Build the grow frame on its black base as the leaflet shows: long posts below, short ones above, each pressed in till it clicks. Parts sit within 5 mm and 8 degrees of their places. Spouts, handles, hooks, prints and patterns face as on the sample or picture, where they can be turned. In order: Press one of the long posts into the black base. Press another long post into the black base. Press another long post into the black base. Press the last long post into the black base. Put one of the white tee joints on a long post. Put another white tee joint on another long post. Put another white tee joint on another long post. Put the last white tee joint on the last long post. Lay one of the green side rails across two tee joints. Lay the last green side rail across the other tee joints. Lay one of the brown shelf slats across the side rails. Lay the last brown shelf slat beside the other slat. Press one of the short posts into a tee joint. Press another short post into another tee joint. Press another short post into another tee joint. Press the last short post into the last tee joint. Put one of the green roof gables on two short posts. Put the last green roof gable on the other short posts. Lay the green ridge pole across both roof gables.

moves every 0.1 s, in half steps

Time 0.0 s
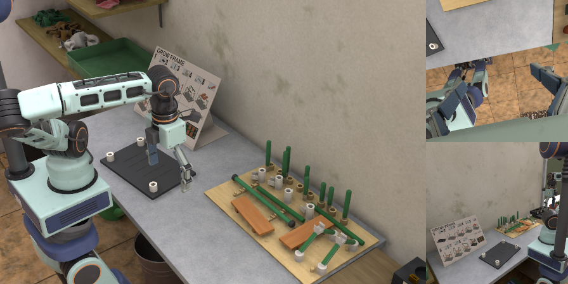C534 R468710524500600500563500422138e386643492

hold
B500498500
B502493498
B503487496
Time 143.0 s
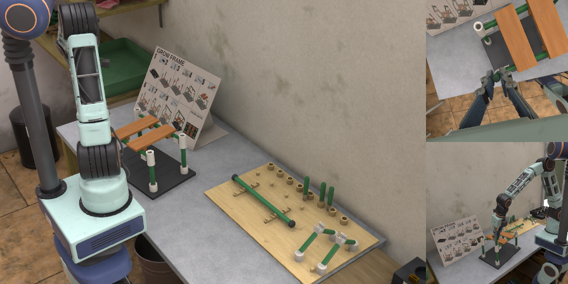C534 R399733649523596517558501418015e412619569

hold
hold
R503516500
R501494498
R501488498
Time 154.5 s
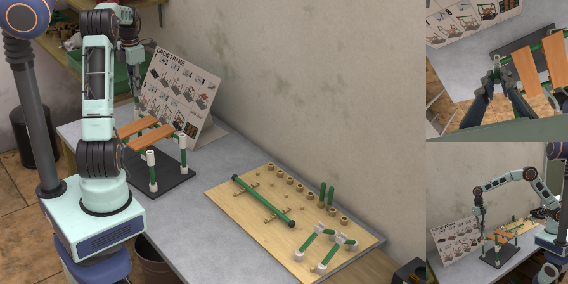C534 R425728675500600500558500418015e420632591

R500534500
R500534500
R500534500
R500536500
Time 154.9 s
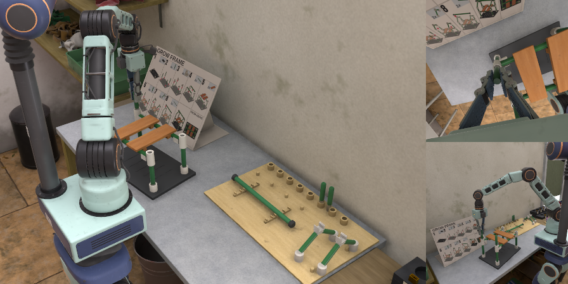C534 R424733675500600501558501418015e420633592

R500546500499500502500
R500548500
hold
R500548500
hold
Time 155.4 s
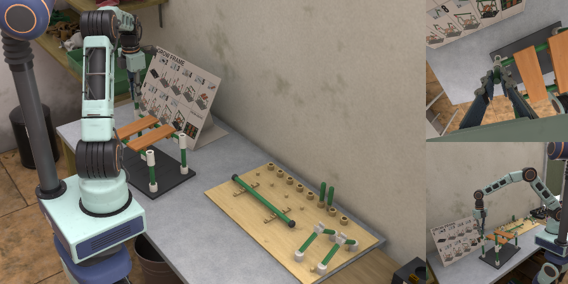C534 R424733675499600502558502418015e420633592

R500544500
R500520500
R500494500
R500490500
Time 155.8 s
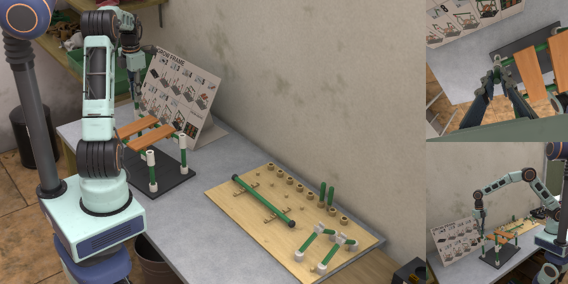C534 R424733675499600500558501418015e420633592

R500488500
hold
hold
hold
R501492498
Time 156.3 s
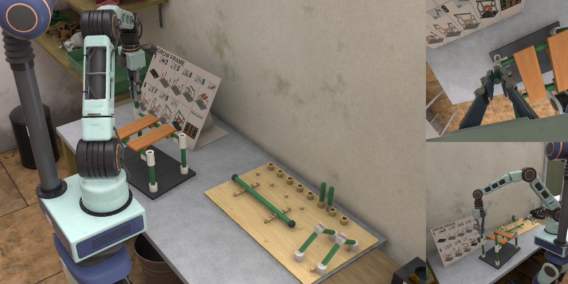C534 R424732675499600500558501418015e420633592

R500488497
R498488499
hold
hold
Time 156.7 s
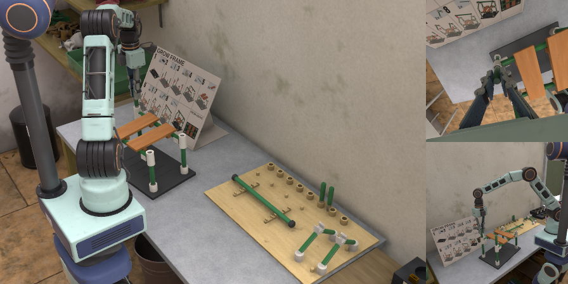C534 R424730675499600501558501418015e420632591

R501498498
R501502498
R501514498
R500528500
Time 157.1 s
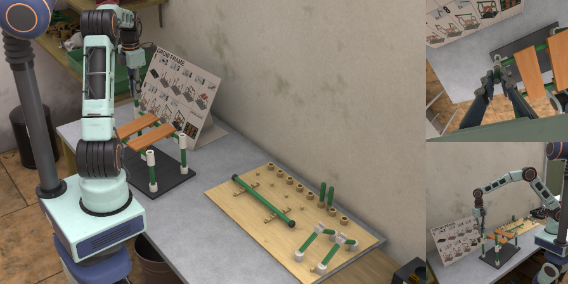C534 R424730675499600501558501418015e420632591

R500528500
hold
R500506497
R500504500498500499514
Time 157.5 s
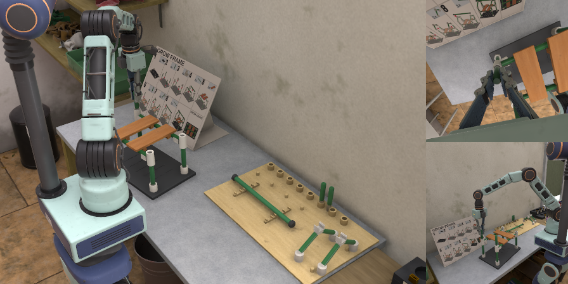C534 R424733675499600501558501418015e420633592

R500502500
hold
hold
R500496500
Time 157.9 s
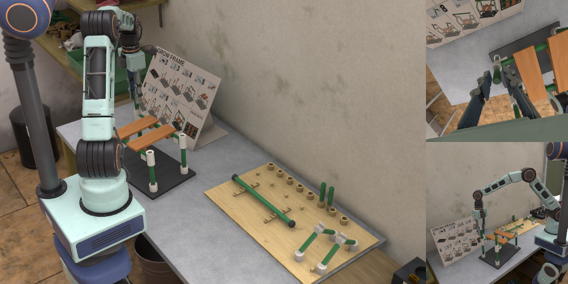C534 R424733675499600500558500418029e420633592

R500470500
R501444498
R509438494
R522450486
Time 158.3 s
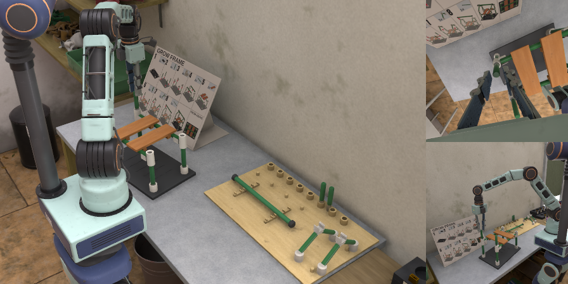C534 R425724675499600500558500418029e421631589

R550466472501504498500
R575484455501508498505
R590498447502512497500
R594506445504514495500
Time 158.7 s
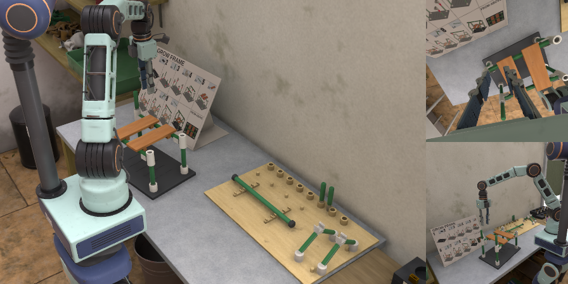C534 R440719666501600502553501415034e425625581

R594510445502518494500
R592512445503520492500
R593516447503520492500
R594516445501518491500
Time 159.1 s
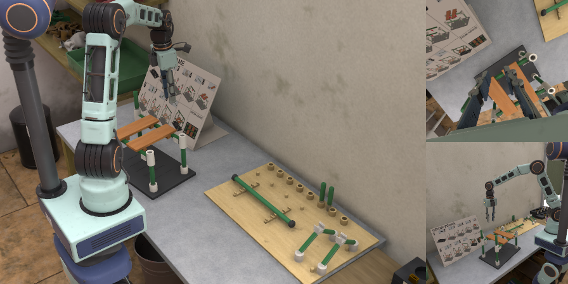C534 R461722654506600504541501409034e428621573

R594518445501518491500
R593520447501520491500
R594520445501520491500
R594520445501520491500
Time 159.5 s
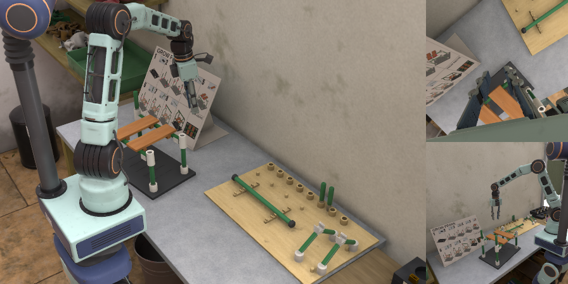C534 R482726642513599504527500404034e432620570

R592520445501520491500
R592522448501520491500
R593524447500520493500
R593524447500520493500
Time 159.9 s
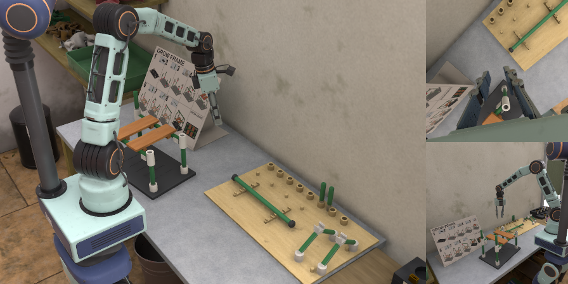C534 R502731631519598503512500401034e437621570

R594522445500520490500e523512516
R592524445500520490500e523514519
R592524448500520490500
R594524445500520490500
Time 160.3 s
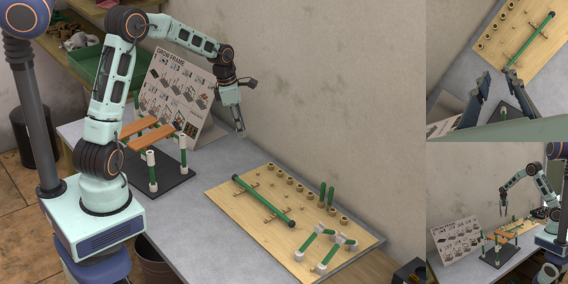C534 R523736619525597499497500400034e443625574

R594526445500520490500
R592526448499518492500
R590526447499518492500
R592526445499520492500
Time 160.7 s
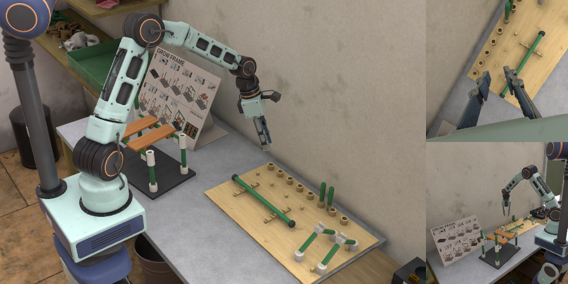C534 R543742607530595494483500402034e453630578

R593526447497520490500
R592526448497520490500
R593528447497520490500
R592530445497518490500
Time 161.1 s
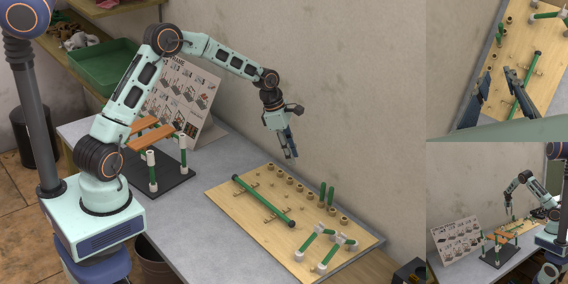C534 R563748596534593487467499405034e466640582

R592532445499516492500
R589532449500512493500
R575530458499506494500
R554526470
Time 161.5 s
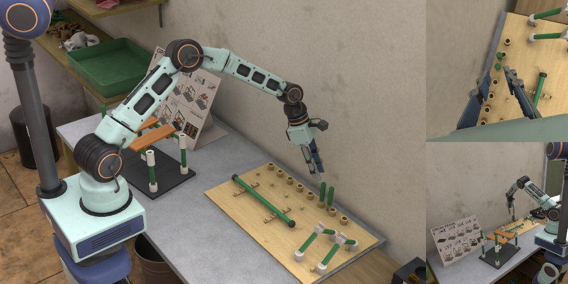C534 R582755584536592483459500409034e479652581

R528514486
R508504496
hold
R499500502500502500500
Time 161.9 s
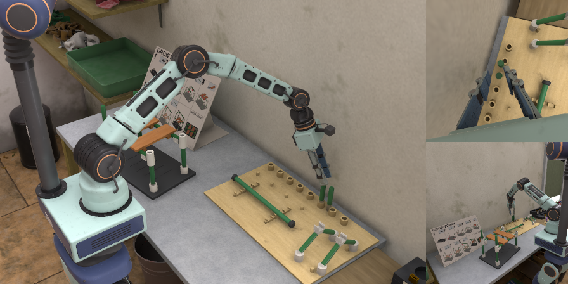C534 R586757583537591483459500409034e482654580

R500500500
R500500500500500500500
R498504499
R502518497
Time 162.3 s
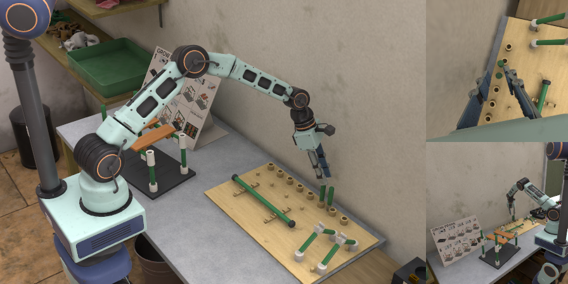C534 R586757583537591483458500409034e482654580

R506536495
R505546496
R501544498
R500534500
